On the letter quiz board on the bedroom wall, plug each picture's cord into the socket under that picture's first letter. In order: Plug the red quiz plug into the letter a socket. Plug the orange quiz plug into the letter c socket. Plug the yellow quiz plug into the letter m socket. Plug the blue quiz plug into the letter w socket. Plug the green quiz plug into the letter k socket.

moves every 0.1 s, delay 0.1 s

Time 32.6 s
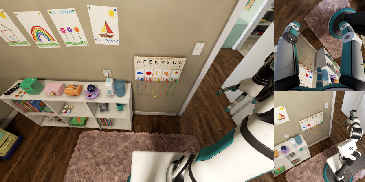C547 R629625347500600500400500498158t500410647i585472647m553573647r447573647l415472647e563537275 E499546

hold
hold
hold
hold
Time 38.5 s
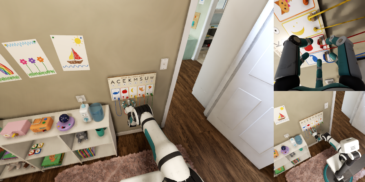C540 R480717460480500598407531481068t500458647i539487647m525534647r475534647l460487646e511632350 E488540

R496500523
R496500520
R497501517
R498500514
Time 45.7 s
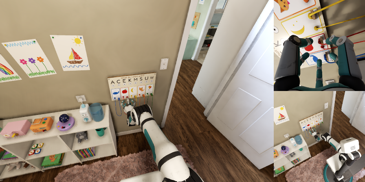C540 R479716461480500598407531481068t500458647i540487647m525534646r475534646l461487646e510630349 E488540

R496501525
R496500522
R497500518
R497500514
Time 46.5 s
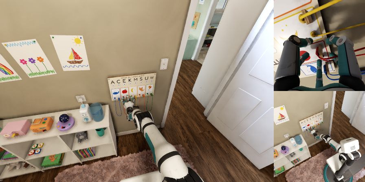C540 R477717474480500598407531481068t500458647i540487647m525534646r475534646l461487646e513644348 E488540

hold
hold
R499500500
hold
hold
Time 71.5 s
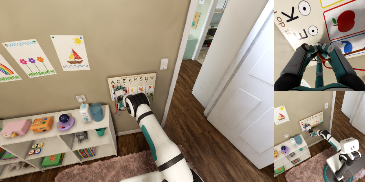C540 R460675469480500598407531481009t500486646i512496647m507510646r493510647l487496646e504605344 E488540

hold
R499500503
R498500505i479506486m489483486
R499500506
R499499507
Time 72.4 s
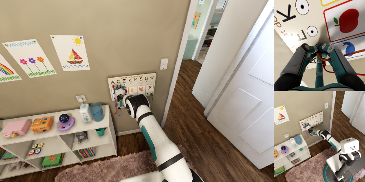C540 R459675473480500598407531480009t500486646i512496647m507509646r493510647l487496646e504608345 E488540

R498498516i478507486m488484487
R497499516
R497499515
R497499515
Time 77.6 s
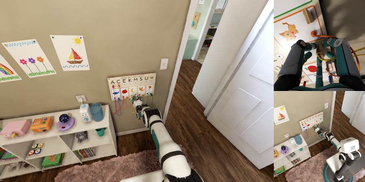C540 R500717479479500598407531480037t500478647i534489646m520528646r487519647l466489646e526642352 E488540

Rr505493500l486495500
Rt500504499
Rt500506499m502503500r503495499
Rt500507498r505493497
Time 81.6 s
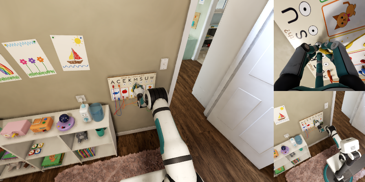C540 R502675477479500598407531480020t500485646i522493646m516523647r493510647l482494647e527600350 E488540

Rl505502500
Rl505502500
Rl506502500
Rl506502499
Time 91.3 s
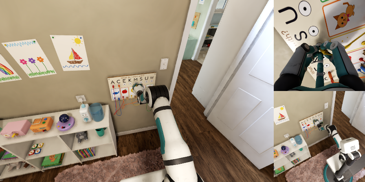C540 R502673479480514597408530476015t500486646i519492645m513520645r498509646l492497645e527594348 E488540

R500495504489500498500
R499495504492500499500
R499499503496500499500
R500499503
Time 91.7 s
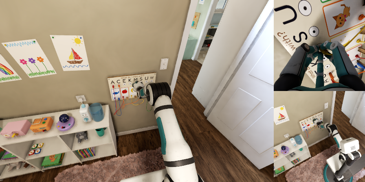C540 R501672481480530593409529472015t500486646i519492645m513520645r498509646l492497645e528589346 E488540

R500500503
R500500503
R499501503
R500500504502500500500
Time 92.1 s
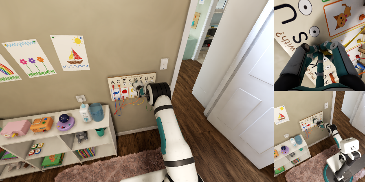C540 R501671482481531593409529471015t500486646i520492646m514520645r499509645l492497645e528590346 E488540

R500500503
hold
hold
hold
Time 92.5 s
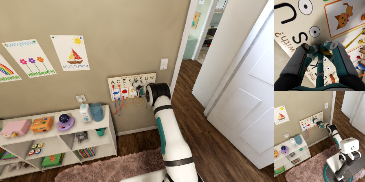C540 R501672483481530593409530472015t500486646i520492646m514520645r499509645l492498645e528591347 E488540

hold
hold
hold
Rr500496499
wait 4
Ri498503499
hold
R500499500
R500498501
R499497501
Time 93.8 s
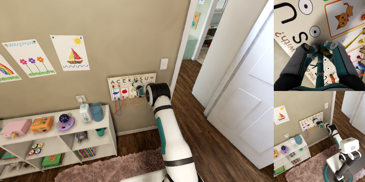C540 R501671483481530593409530472015t500486646i520492646m514520645r499509646l492497645e527591347 E488540

R499497501
hold
R500499501
hold
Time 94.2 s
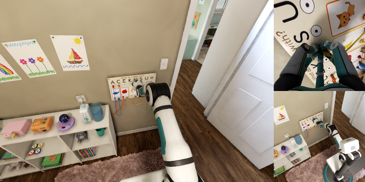C540 R500670483481530593409530472015t500486646i520492646m514520645r499508645l492497645e527590347 E488540

R500500501
hold
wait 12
R500501500
hold
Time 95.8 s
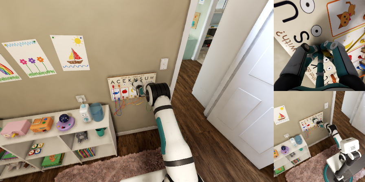C540 R500670484481530593409530472015t500486646i520492646m514520645r499508645l492497645e527591347 E488540

R500502499
hold
R500502500
hold
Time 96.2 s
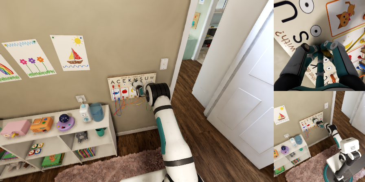C540 R500671483481529594409530472015t500486646i520492646m513520645r499508645l492497645e527591347 E488540

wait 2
Rl501501499
Rr501497499
hold
Rt500507496i491505495m495492496r505491494l508504494
Rt500516490i478509486m487481487r513480483l521508483
Rt500517489i476510484m486479485r514479481l522508481
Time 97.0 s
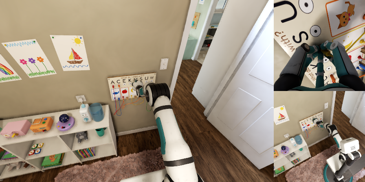C540 R500671484481529594409530472014t500486646i520492646m513520645r499508646l492497645e527591347 E488540

Rt500508495i486508492m493488493r508486489l513504490
Rt500499500i501505500m500499500r500495498l503499498
Rt500494503i507501503m501506503r495502503l498497501
Rt500493504i508501504m503507504r495502505l492495503
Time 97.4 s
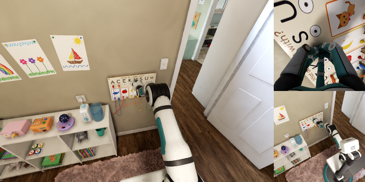C540 R500671484481529594409530472005t500492642i512493642m512513642r505503641l493501643e527591347 E488540

Rt500496503i500503502m496496500r494502501l495496503
Rt500499502i498502501m496495500r494503501l498498502
Ri498501501m496495500r495503501l505500499
Rm498498501r495504501l506499499
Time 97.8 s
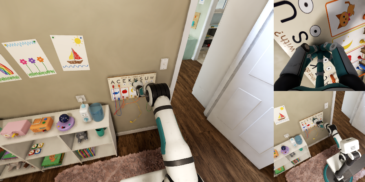C540 R500671484481529594409530472009t500486646i516495645m511514645r500505644l488498646e527591347 E488540

Rm499500501r494506502l506498499
Rr494505502l502500500
Rr495504502l500500501
Ri499500500
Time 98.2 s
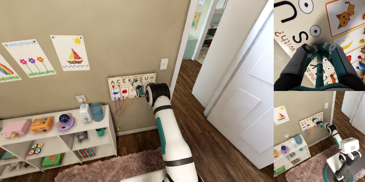C540 R500671484481529594409530472012t500487646i516495646m510514646r494511645l491496646e527591347 E488540

hold
Rl499500500
Rr499501500l500501500
Rl500500501
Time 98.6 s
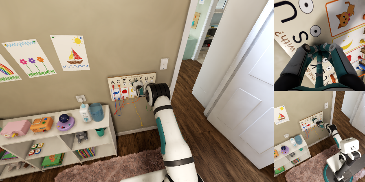C540 R500671483481529594409530472014t500487646i516495646m510514646r492513646l491497646e527591347 E488540

Rr499500500l500500501
hold
Rl499499500
hold
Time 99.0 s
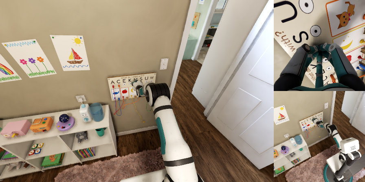C540 R500671484481529594409530472015t500487646i515495646m510514646r491513646l491497647e527591347 E488540

Rl498498500
Rl499499500
hold
Rr500500501
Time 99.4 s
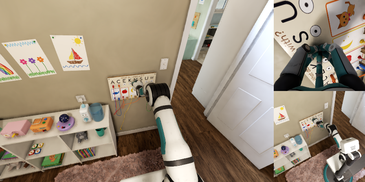C540 R500671484481529594409530472015t500487646i515495646m510514646r491513646l490497646e527591347 E488540

Rl501500500
Rr499501501
hold
hold
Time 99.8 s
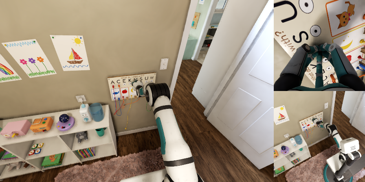C540 R500671483481529594409530472014t500486647i515495646m510514646r491513647l490497646e527591347 E488540

hold
hold
hold
R502501495501500501500r500501500
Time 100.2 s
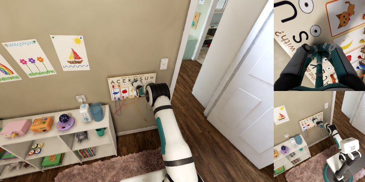C540 R500671483481529594409530472014t500487647i515495646m510514646r491513647l490497646e527591347 E488540

R503501487503500501500r500501500
R506502476506500501500t500498500i502499500m501502500r499501500l496499500
R507502466509500502500t500494500i505498500m504505500r497503500l491497500
R509504458511500503500t500491500i509497500m506508500r495506500l488496500
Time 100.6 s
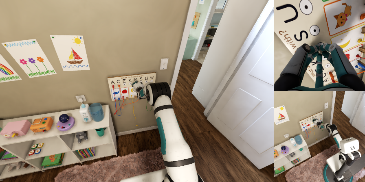C540 R501671480480526594409530473015t500486647i515495646m510514646r491513647l490497647e528588345 E488540

R510507455512500503500t500489500i511496501m507509501r494508500l487496501
R510508457511500502500t500489500i512496501m507510501r493510500l488496501
R508508463510500502500t500488500i512496500m507510500r493510500l488496500
R506506473508500502500t500490500i510497500m506509500r494509500l489496500
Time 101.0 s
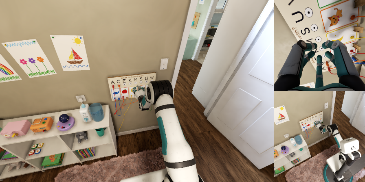C540 R505673460480509597407531478037t500474647i526492647m517523647r485521647l476493647e528585344 E488540

R504505483505500501500t500493500i506498500m504505500
R502503491i502499500r498503500
R501502497501500500500m500499500
Rm499499500
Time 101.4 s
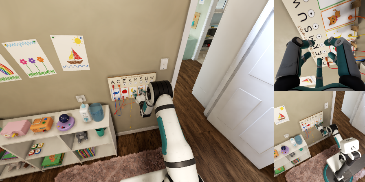C540 R507675452480501598407531480056t500464647i535489647m522530647r479529647l466489647e528586345 E488540

hold
hold
hold
hold
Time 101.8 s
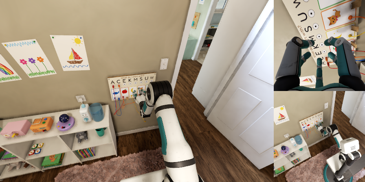C540 R507675452480500598407531480056t500464647i535489647m521530647r479529647l466489647e528586345 E488540

hold
hold
hold
hold
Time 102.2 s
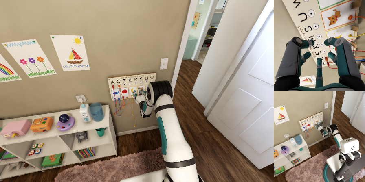C540 R507675452480500598407531480056t500464647i535489647m521529647r479529647l466489647e528586345 E488540

hold
hold
hold
hold
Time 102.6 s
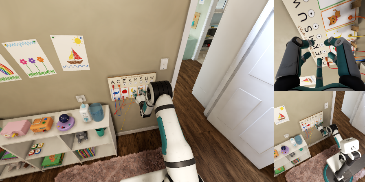C540 R507675452480500598407531480056t500464647i535489647m521529647r479529647l466489647e528586345 E488540

hold
hold
hold
R501501493498501501500
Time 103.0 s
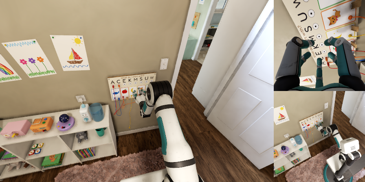C540 R507675452480500598407531480056t500464647i535489647m521529647r479529647l466489647e528586345 E488540

R502503486496502502500
R502506478493503504500
R502511473490504505500
R500516468488506506500
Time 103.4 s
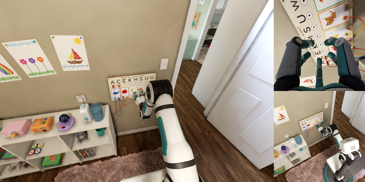C540 R508676446482506598406527481056t500464647i535489647m521529647r479529647l466489647e527582343 E488540

R499520466486507507500
R498523468485508507500
R497524470486509507500
R496524472486509507500
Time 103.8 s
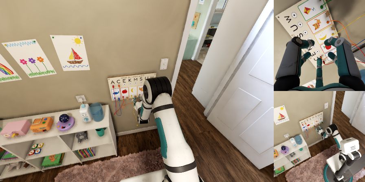C540 R507685433490524597402514487056t500464647i535489647m521529647r479529647l466489647e523577338 E488540

R496525473486510507500
R496525475487510507500
R495524476487511507500
R496524476487511507500
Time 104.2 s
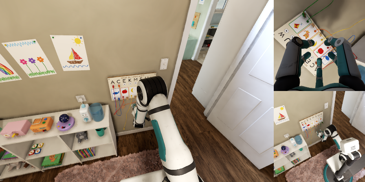C540 R506696421500542591400502499056t500464647i535489647m521529647r479529647l466489647e517575335 E488540

R495524477488512508500
R496524478489512508500
R495524478489513507500
R496524479490513507500
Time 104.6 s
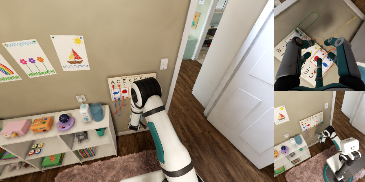C540 R504705412509557582401493515056t500464647i534489647m521529647r479529647l466489647e511575332 E488540

R495525479490513507500
R496525480491514507500
R495524480492515508500
R496524480493515508500
